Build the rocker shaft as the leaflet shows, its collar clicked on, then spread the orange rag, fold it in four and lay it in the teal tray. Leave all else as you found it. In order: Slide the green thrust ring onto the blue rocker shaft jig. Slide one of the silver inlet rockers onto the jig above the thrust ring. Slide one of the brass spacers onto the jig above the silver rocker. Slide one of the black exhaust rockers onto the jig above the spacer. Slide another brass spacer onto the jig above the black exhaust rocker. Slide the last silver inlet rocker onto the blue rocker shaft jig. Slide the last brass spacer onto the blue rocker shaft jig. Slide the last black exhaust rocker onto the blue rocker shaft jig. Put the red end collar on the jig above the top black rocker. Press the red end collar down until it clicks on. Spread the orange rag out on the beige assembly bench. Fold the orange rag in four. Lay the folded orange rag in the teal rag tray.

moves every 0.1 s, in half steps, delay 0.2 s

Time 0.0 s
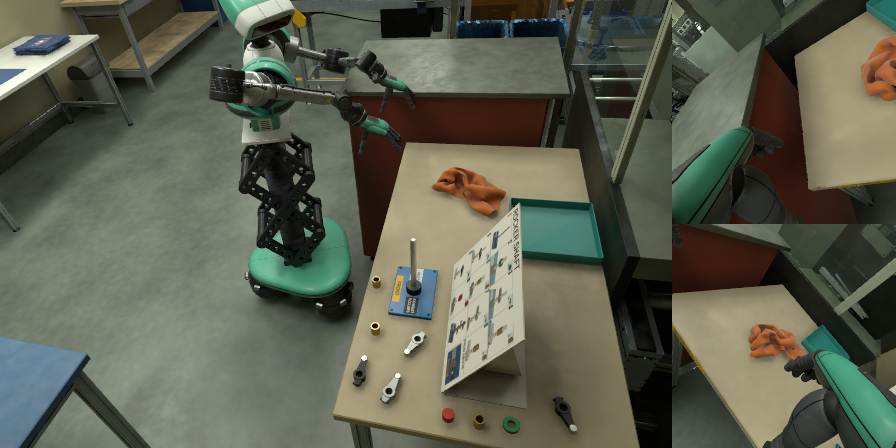C541 R512706579501600500599499511096t515488623i521606624m504606625r487607622l472604602e410629558 L535717663500600500400500491096t515512623i521394624m504394625r487393622l472396602e479695737

hold
L500498503
L502490507498502499500e502490510
L506474515498504496500e508476525
L507458523497506495500e513458539
L508444532495506493500e511442553
L504430542494508495500e507424565
L497418552494508495500e499412577
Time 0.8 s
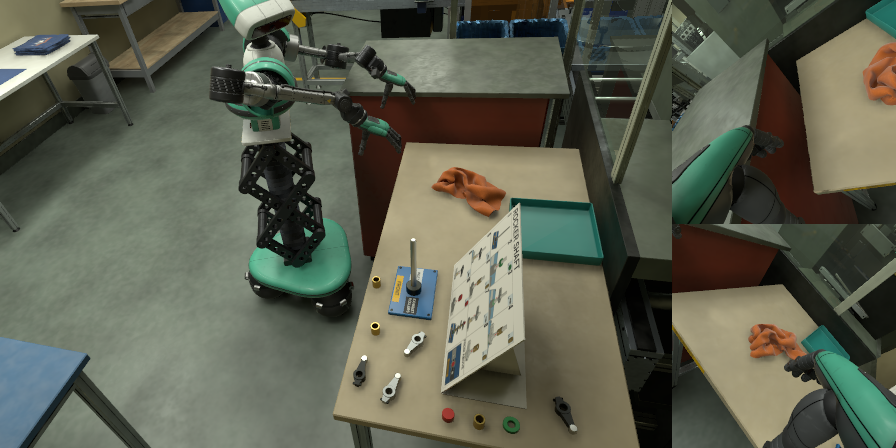C541 R512707579500600501599500510096t515488623i521606624m504606625r487607622l472604602e410630558 L536713666502600499400502493096t515512623i521394624m504394625r487393622l472396602e481691741

L486410558493508497500e489402584
L474406561488508498500e473396587
L462404562487506500500e459398585
L450406562485502503500e444398586
L439414556483500505500e433408577
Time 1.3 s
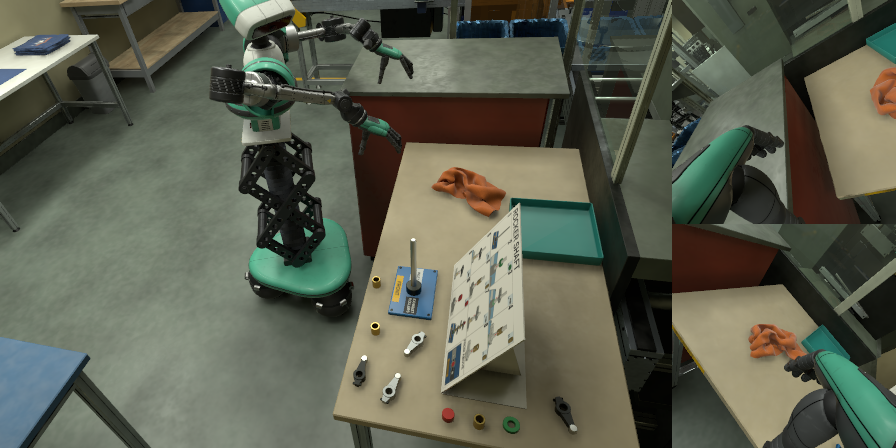C541 R512706579500600501599500510096t515488623i521606624m504606625r487607622l472604602e410630558 L534692679506599492400506500096t515512623i521394624m504394625r487393622l472396602e479667762

L434420550482500506500e426422569
L432432543481500508500e425442560
L434440534481500505500e426450550
L441454525482498506500e436468541
L453464516485498506500e450480529
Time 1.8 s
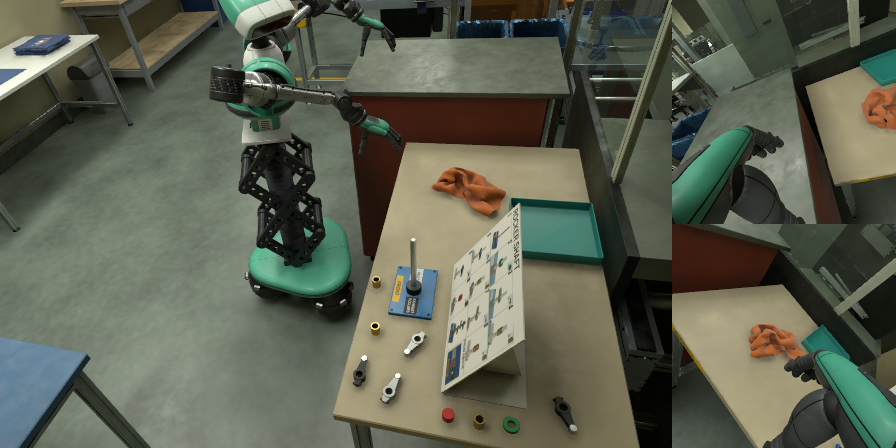C541 R512706579501600501599499511096t515488623i521606624m504606625r487607622l472604602e410629558 L519670692504597477400504500096t515512623i521394624m504394625r487393622l472396602e461645782

L468476510489500504500e465488518
L483488505
L495496503
R500498500
L500500500
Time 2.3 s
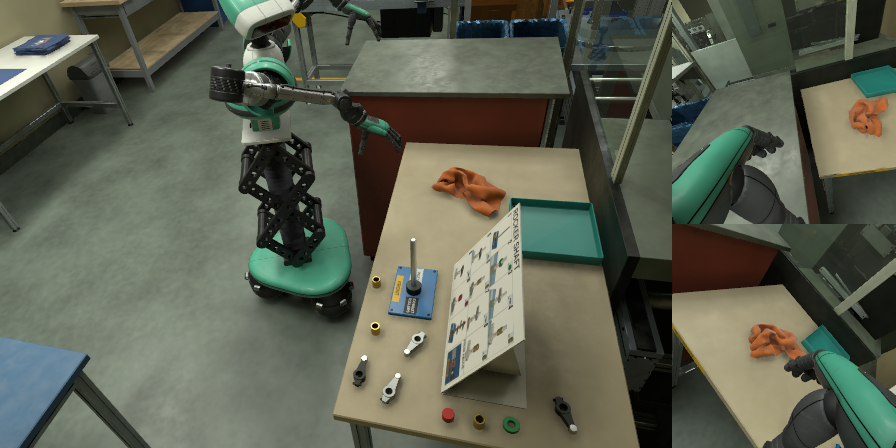C541 R512706579500600501599499510096t515488623i521606624m504606625r487607622l472604602e410629558 L508662696501594466400501499096t515512623i521394624m504394625r487393622l472396602e449640789

hold
hold
R500500500502502501500
R501502498504504501500e499514492
R504502498506508502500e497528485
R507504498510510503500e501538480
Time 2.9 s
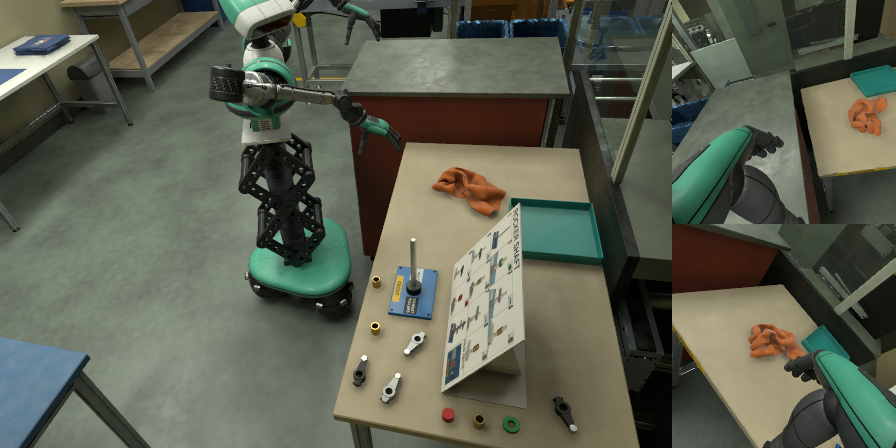C541 R512706579500600501599500510096t515488623i521606624m504606625r487607622l472604602e410629558 L507662696501594466400500499096t515512623i521394624m504394625r487393622l472396602e449640789

R508506499512514504500e503548477
R513506503513516506500e509558474
R518508507515518507500e519568474
R523508513515518510500e526570475
R529506521514518511500e539572477
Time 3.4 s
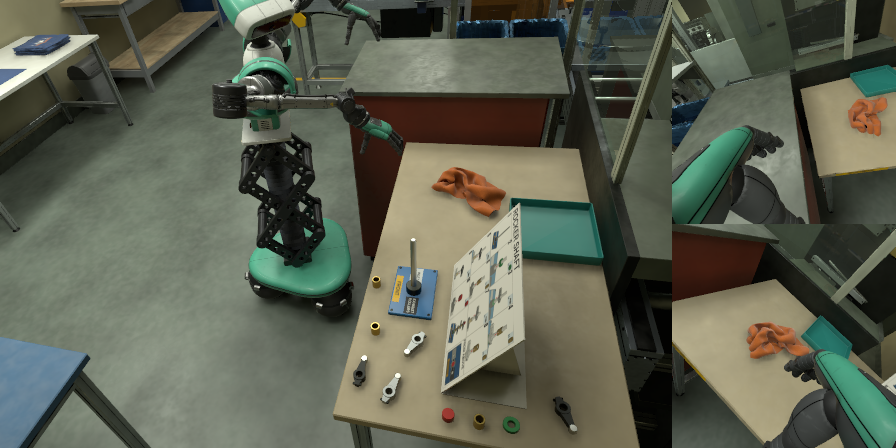C541 R514707580497599510600503500096t515488623i521606624m504606625r487607622l472604602e411640553 L507662696501594466400500499096t515512623i521394624m504394625r487393622l472396602e449640789

R534500528511518512500e551570482
R539494534508518512500e566562489
R544486538504518511500e575554494
R547478541500518510500e584540501
R547466541494520508500
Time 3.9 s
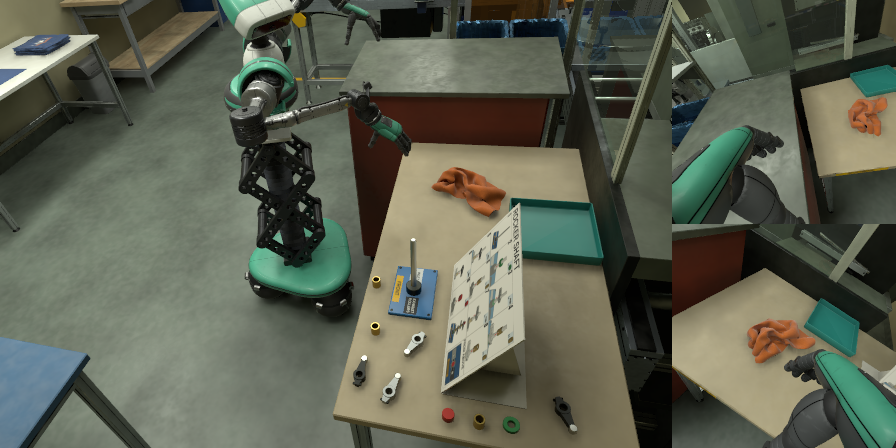C541 R522708586491597523598513484096t515488623i521606624m504606625r487607622l472604602e422658548 L507662696501594466400500499096t515512623i521394624m504394625r487393622l472396602e449640789

R545458539489520507500
R542446537485520503500e585498522 Le500502500
R538438533483522499500e579482523
R536428529479524494500e570468528 Le500500500
R530430524479522494500e562464532
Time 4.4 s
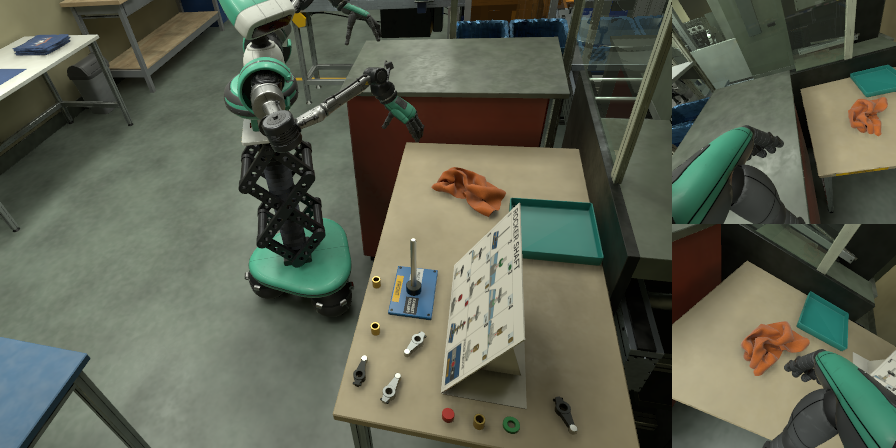C541 R533699596488597520592519466096t515488623i521606624m504606625r487607622l472604602e444665551 L507662696501594466400500499096t515512623i521394624m504394625r487393622l472396602e449640789

R522436518482520493500e547462528
R516440513484518492500e535466523
R511448509486516491500e528472520
R507462508489512494500e519478515
R503474505494508495500
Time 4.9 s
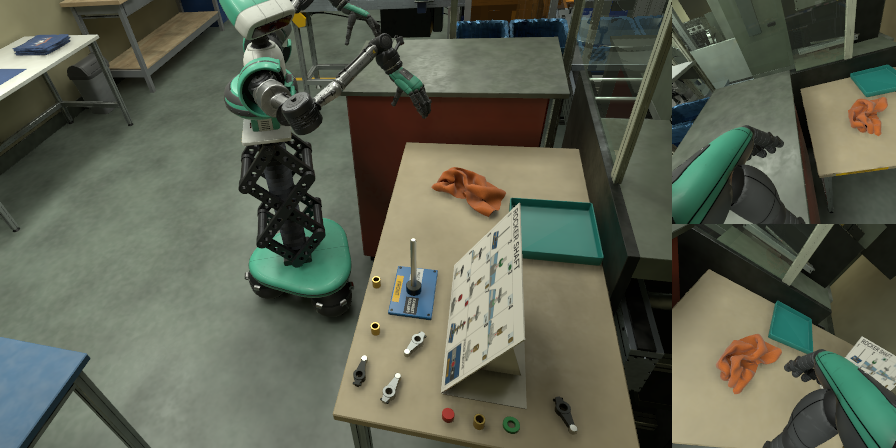C541 R541682601496600505584506446096t515488623i521606624m504606625r487607622l472604602e459656558 L507662696501594466400500499096t515512623i521394624m504394625r487393622l472396602e449640789

hold
hold
hold
hold
B500499500
B500497500
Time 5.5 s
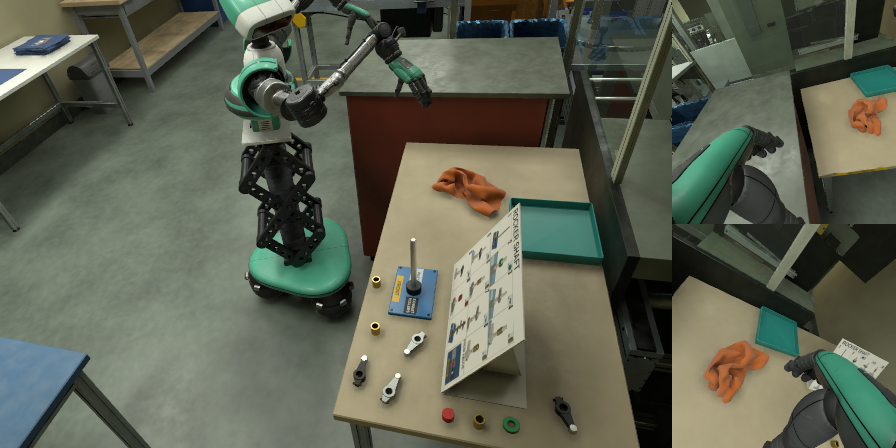C541 R542676602500600500580500441096t515488623i521606624m504606625r487607622l472604602e462652560 L507662696501594466400500499096t515512623i521394624m504394625r487393622l472396602e449641789

B499493500
B499489500
B498486500
R499500494 B498483500
B498480500
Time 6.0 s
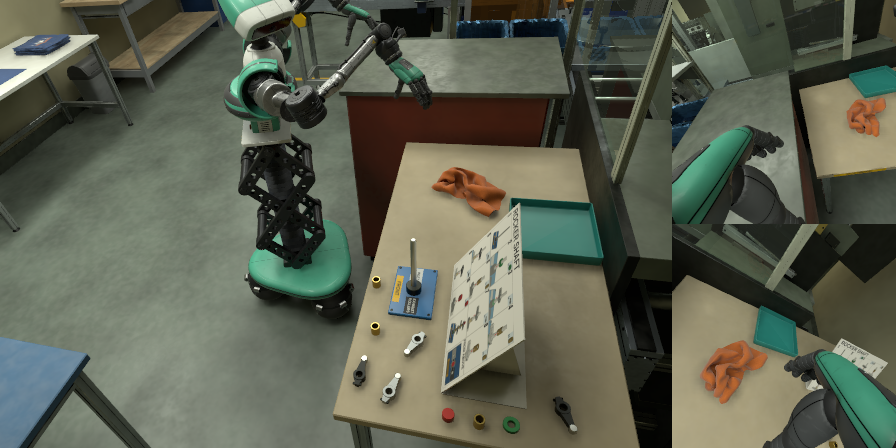C541 R542676598500600500580500441096t515488623i521606624m504606625r487607622l472604602e462652556 L507662692501594466400500499096t515512623i521394624m504394625r487393622l472396602e449641785

B498477500
B497474500
B496471500
B496468500
B496464500
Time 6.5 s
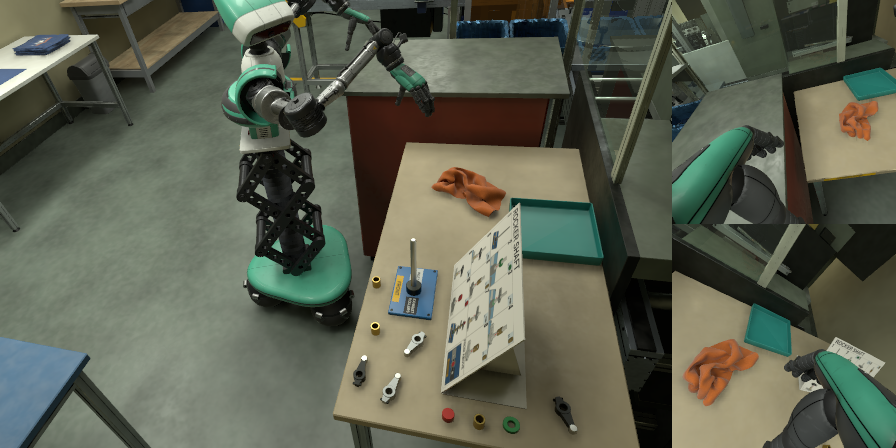C541 R542676587500600500580500441096t515488623i521606624m504606625r487607622l472604602e461652546 L507662681501594466400500499096t515512623i521394624m504394625r487393622l472396602e449641775

B496461500
B496459501
B495458501
B495455500
B495453500
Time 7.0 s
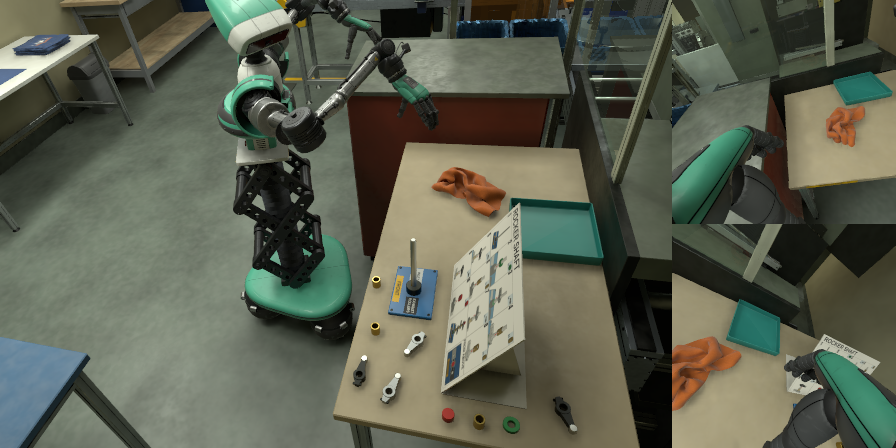C541 R542676566500600500581500441096t515488623i521606624m504606625r487607622l472604602e461652527 L507662661501594466400500499096t515512623i521394624m504394625r487393622l472396602e449641756

B495450500
B494449500
B494447500
B494445500
B494444500
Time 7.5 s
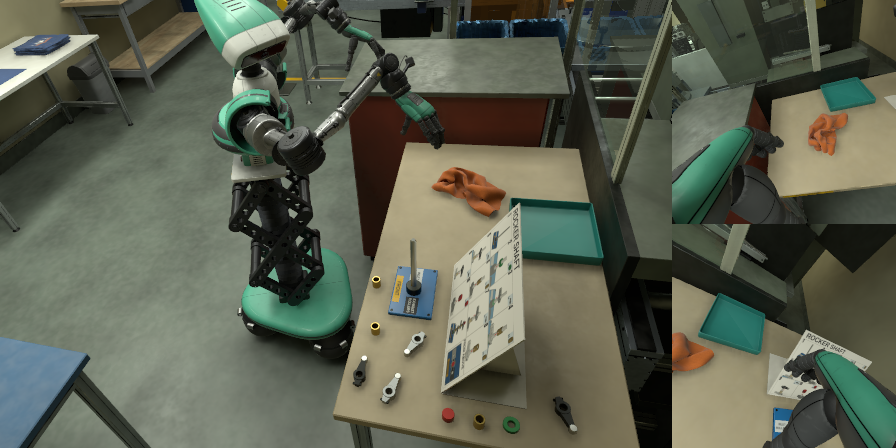C541 R541676540500600500581500441096t515488623i521606624m504606625r487607622l472604602e461652501 L507662635501594466400500499096t515512623i521394624m504394625r487393622l472396602e449641730

B494443500
B493442501
B493441501
B493441500
B494440500
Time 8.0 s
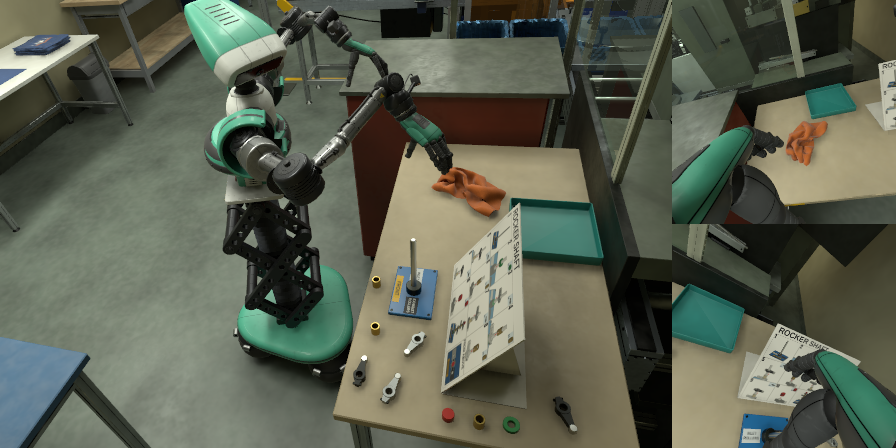C541 R541676507500600500581500441096t515488623i521606624m504606625r487607622l472604602e461652465 L506662602501594466400500499096t515512623i521394624m504394625r487393622l472396602e448641694

B494440500
B493440500
B493440500
B493440501
B494441500
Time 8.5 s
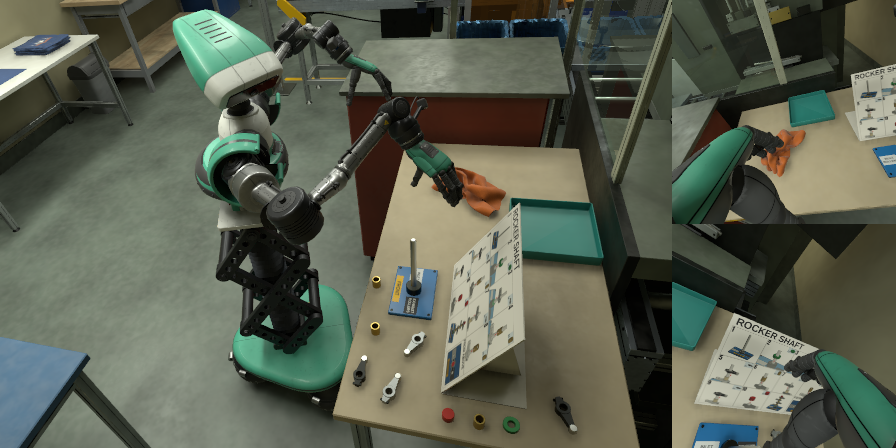C541 R541676475500600500581500441096t515488623i521606624m504606625r487607622l472604602e461652433 L506662570501594466400500499096t515512623i521394624m504394625r487393622l472396602e448641662

B494442500
B494442500
B493443501
B494445500
B494447500
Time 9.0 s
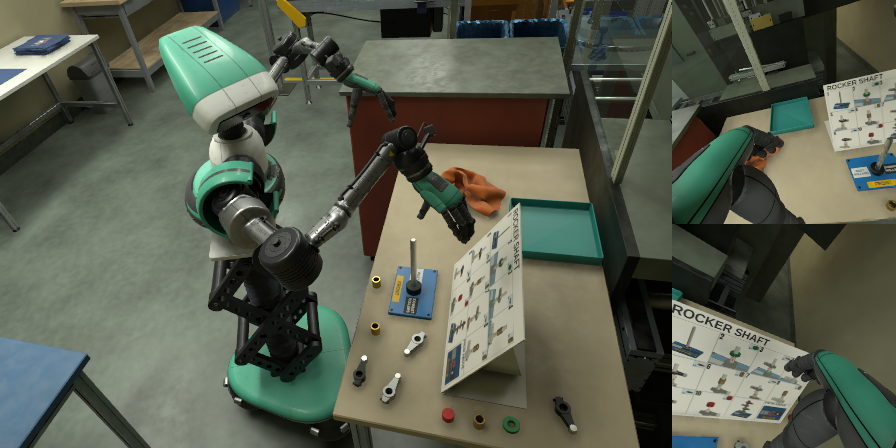C541 R541676447500600500581500441096t515488623i521606624m504606625r487607622l472604602e461652408 L506662542501594466400500499096t515512623i521394624m504394625r487393622l472396602e448641637

B494448500
B494450500
B495452500
B495454500
B495456501
